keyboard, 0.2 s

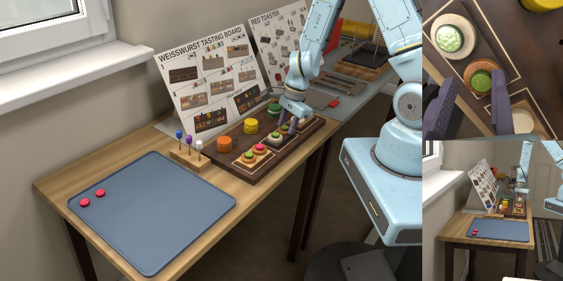R 224 585 930, -24 96 -13, -48 0 88, 39. Camera 647, 0 57 82, 100 0 0

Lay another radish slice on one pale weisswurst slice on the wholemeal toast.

> r9 w1
